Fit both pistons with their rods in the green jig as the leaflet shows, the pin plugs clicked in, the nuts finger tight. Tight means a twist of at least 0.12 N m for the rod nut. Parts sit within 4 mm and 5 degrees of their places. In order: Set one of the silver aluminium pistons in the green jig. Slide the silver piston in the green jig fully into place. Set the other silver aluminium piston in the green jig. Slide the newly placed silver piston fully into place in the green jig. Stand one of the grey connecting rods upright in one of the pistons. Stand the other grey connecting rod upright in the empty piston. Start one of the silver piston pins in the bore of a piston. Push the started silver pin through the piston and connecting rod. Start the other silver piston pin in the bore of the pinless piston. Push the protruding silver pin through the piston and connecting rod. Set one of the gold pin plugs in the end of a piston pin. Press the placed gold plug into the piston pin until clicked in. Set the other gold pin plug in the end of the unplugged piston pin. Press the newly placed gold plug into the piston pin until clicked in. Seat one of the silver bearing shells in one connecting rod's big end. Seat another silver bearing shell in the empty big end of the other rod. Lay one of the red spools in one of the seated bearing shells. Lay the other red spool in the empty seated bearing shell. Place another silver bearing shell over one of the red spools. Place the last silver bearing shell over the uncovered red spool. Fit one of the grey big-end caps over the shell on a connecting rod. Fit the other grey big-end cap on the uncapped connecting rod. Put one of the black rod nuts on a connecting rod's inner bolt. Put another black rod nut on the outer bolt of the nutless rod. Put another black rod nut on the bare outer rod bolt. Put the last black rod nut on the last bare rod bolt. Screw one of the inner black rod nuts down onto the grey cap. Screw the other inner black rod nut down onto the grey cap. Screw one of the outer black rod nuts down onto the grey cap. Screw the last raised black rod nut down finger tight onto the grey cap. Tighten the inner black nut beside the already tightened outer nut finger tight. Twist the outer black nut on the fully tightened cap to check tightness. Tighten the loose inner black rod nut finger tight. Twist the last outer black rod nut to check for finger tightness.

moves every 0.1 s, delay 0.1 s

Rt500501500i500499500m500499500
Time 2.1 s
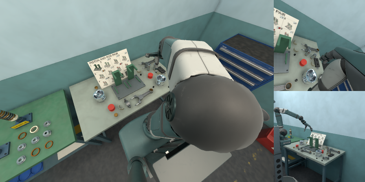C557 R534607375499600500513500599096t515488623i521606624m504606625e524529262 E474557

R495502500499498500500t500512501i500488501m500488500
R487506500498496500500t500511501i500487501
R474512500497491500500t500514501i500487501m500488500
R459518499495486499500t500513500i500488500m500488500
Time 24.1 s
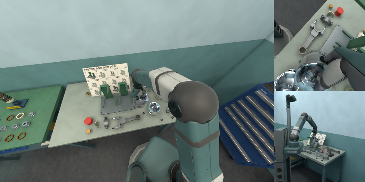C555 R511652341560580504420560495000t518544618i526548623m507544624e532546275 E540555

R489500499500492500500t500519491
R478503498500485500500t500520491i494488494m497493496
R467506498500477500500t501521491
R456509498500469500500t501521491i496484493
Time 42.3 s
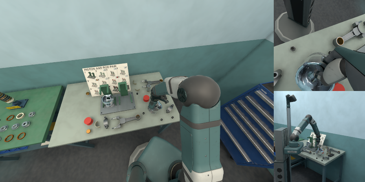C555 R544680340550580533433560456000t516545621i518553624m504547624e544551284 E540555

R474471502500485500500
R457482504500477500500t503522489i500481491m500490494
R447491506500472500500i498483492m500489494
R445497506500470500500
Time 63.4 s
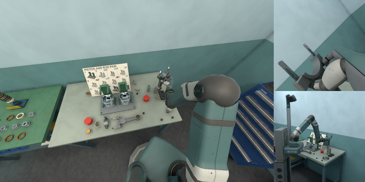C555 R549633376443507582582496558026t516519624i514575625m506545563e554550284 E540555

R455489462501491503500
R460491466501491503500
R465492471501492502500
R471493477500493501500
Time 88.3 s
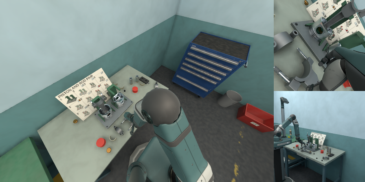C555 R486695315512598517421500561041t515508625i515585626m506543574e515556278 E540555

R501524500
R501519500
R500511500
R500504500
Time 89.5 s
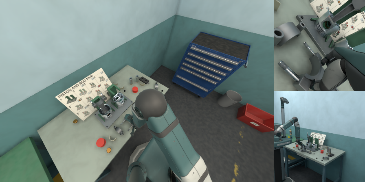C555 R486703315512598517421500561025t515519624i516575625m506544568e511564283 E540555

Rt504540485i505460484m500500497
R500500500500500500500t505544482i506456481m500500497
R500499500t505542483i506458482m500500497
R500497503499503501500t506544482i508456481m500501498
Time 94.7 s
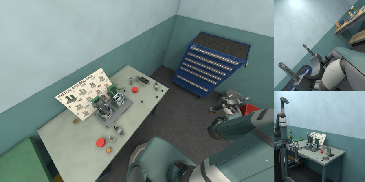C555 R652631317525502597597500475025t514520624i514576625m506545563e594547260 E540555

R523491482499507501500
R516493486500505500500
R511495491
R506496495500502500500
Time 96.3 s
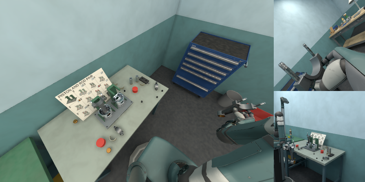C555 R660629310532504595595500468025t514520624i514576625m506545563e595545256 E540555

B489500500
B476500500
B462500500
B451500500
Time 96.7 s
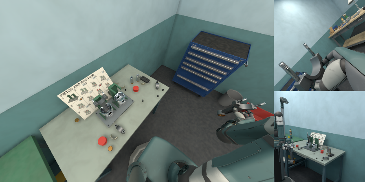C555 R660629310532504595595500468025t514520624i514576625m506545563e594545255 E540555

B443500500
B437500500
B433500500
B432500500
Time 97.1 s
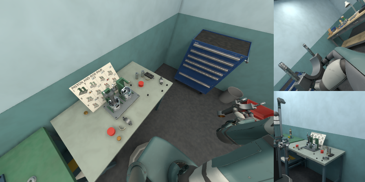C555 R660629310532504595595500468025t514520624i514576625m506545563e595545256 E540555

B434500500
B439500500
B447500500
B457500500
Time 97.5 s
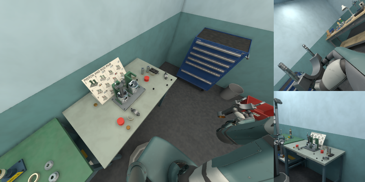C555 R660628311532504595595500468025t514520624i514576625m506545563e595545256 E540555

B468500500
B481500500
B493500501
B501500507
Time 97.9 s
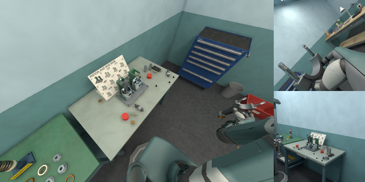C555 R660628311532504595595500468025t514520624i514576625m506545563e595545256 E540555

B505500515
B507500526
B509500535
R498497500 B511500544
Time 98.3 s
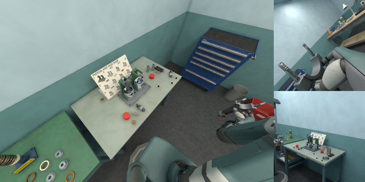C555 R660629311532504595595500468025t514520624i514576625m506545563e595545256 E540555

R499497501501500500500 B513501551
R499497501 B515501559
B517501565
B518501571
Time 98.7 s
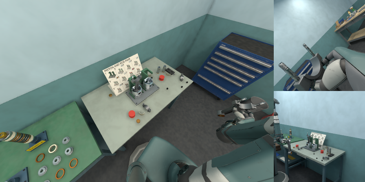C555 R660628311532503595595501468025t513520624i514576625m506545563e595545256 E540555

B519501576
R498497500 B520502581
R498497500500500499500 B522502584
B522502586
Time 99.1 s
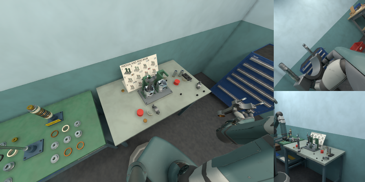C555 R660628311532503595595501468025t513520624i514576625m506545563e595545254 E540555

B522502586
B522502587
B522502586
B522502584
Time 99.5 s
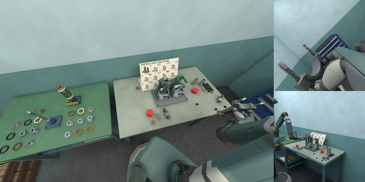C555 R660628311532503595595500468025t514520624i514576625m506545563e595545256 E540555

B521502581
B520502576
B518501571
B517501565
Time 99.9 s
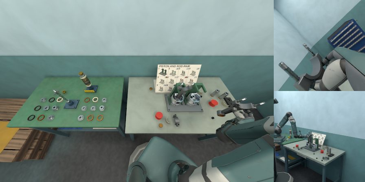C555 R660629311532503595595500468025t514520624i514576625m506545563e595545256 E540555

B515501559
R499497499 B513501553
B511501544
R499497498 B509501535
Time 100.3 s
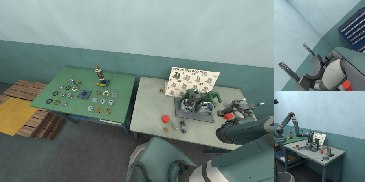C555 R660629311532503595595500468025t514520624i514576625m506545563e595545256 E540555

B507501526
R500497498 B504501517
B502500508
hold
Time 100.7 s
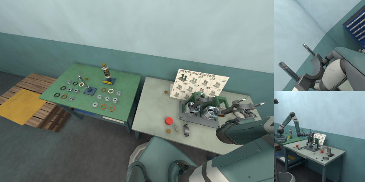C555 R660629311532503595595500468025t514520624i514576625m506545563e595545256 E540555

hold
R499497499500500500500
R499497499
hold
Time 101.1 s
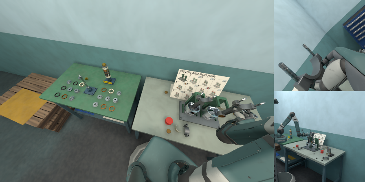C555 R660628310532504595595500468025t514520624i514576625m506545563e595545256 E540555

hold
R499501499
R499505500
R500509502
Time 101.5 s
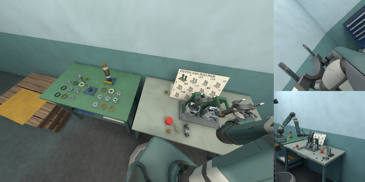C555 R660630310532504595595500468025t514520624i514576625m506545563e596546257 E540555

R502510506501499500500
R503509513501498500500
R504507519500497500500
R505503522500497500500
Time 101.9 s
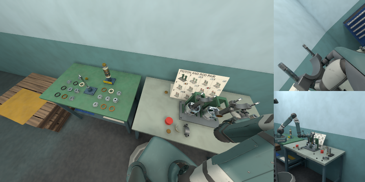C555 R661635315530503595595500470025t514520624i514576625m506545563e599550261 E540555

R506501521500497500500
R505499518
R504499515500498500500
R502498511
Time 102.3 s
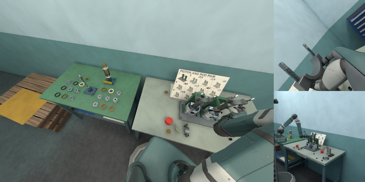C555 R664636324527504596596501473025t514520624i514576625m506545563e600553264 E540555

R501498507500499499500
hold
hold
R499497499501500500500
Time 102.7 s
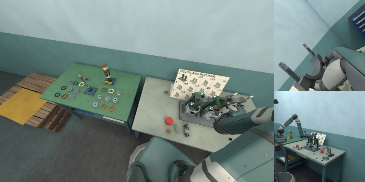C555 R664636326526504597597500474025t514520624i514576625m506545563e600554265 E540555

hold
hold
hold
hold
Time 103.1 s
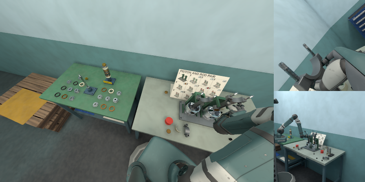C555 R664636326526503597597500474025t514520624i514576625m506545563e600554265 E540555

hold
R500497498
hold
hold
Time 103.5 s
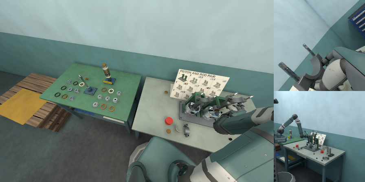C555 R664636325526503597597500474025t514520624i514576625m506545563e601554265 E540555

hold
R498498498500500500500
R498499496
R498500495
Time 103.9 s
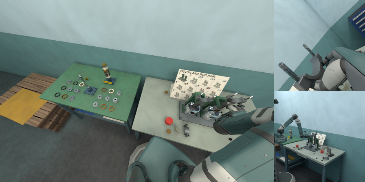C555 R664636325526504596597500474025t514520624i514576625m506545563e601554265 E540555

R498499495
R498499495
R498499495501501500500
R498499495
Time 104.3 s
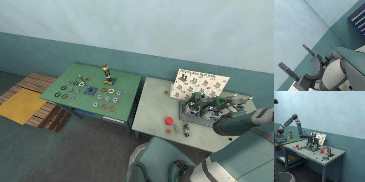C555 R664637323527504596596501473025t514520624i514576625m506545563e601554264 E540555

R498499497
Rt508543482i508455481
R499498499
hold
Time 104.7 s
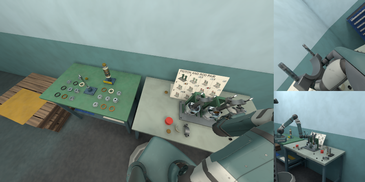C555 R663638322527503596596501473025t513520624i514576625m506545563e601554264 E540555

hold
R499498500
R499500501
R500503502500500499500
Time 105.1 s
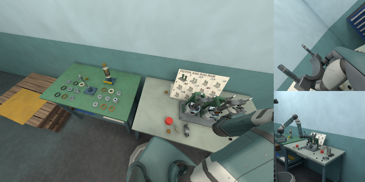C555 R663638323527503596596501473025t512520624i514576625m506545563e602555265 E540555

R500505502
R500508501
R499509500500500500500
R499512499
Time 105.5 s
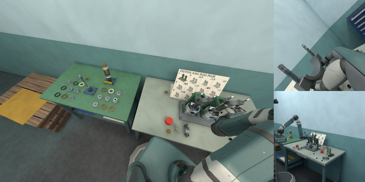C555 R664642323527504596596500473025t512520624i514576625m506545563e604558267 E540555

R499512498
R499511498t511543482
R499508498
R499506498
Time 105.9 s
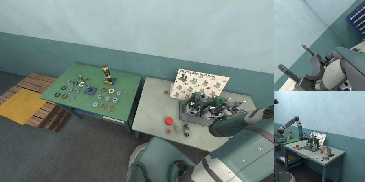C555 R663648323527504596596500473025t513520624i514576625m506545563e607563269 E540555

R499504499
R499502499
R499499499
hold
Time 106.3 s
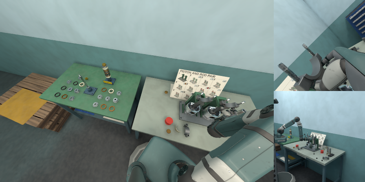C555 R663650323527504596596500473025t513520624i514576625m506545563e608564270 E540555

hold
R499498499501500501500
R499499498
R499500498501500501500
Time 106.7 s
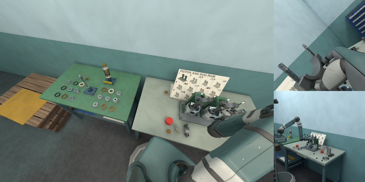C555 R663650323527504596596502473025t513520624i514576625m506545563e608564270 E540555

R499501498
R500503499
R500503500
R500502502
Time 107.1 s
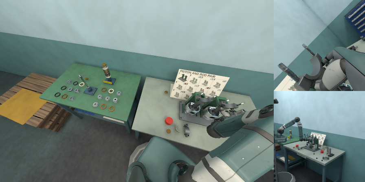C555 R663652322527503596596502473025t513520624i514576625m506545563e609566270 E540555

R500500503
R501498504
R501498504500499500500
R500498504
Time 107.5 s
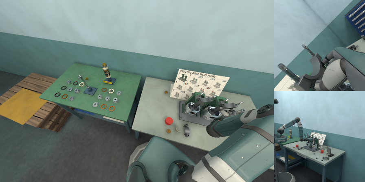C555 R664653324526503596596502474025t513520624i514576625m506545563e609567271 E540555

R500498503
hold
R500497501
hold
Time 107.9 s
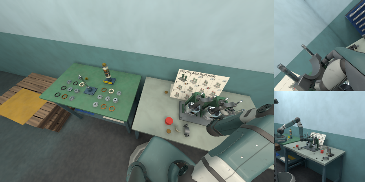C555 R664653325526504597597502474025t513520624i515576625m506545563e609567271 E540555

Rt511544481
hold
hold
R500499499t506524494i503476494
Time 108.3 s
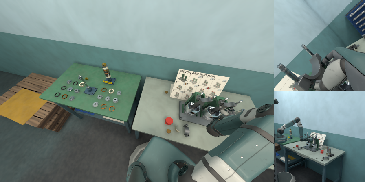C555 R664653325526504597597502474025t514520624i514576625m506545563e609567271 E540555

Rt499500500i501500500
R499499499t499498500i500502500
Rt500496499i501504500
R499501499t501488499i500509500m500499503
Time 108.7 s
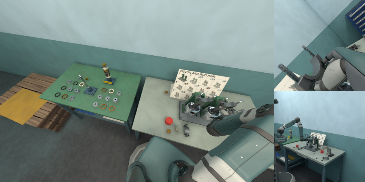C555 R664653326526503597597502474030t513517624i514579625m506545563e609567272 E540555

Rt502488500i501511500m500500506
R499501499t502494500i501508500m500500506
R499501499t501500501i501500500m500500506
Rt501507500i500493500m500499506
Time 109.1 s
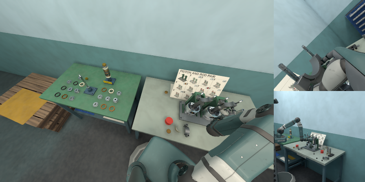C555 R664653325526503597597502474043t515508624i515588625m506544570e609567272 E540555

Rt501517499i501483499m500499502
Rt502526496i502475497m500500497
Rt500496500i500503500m500500502
Rt500490501i499507501m500500503
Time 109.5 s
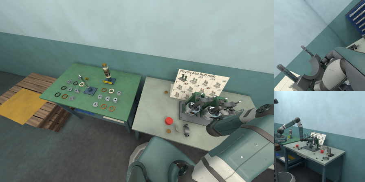C555 R664653325526503597597502474027t515518624i516577625m506543571e609567272 E540555

Rt500489501i499508501
Rt500494500
Rt500499500i500500499
R501500500t500501500
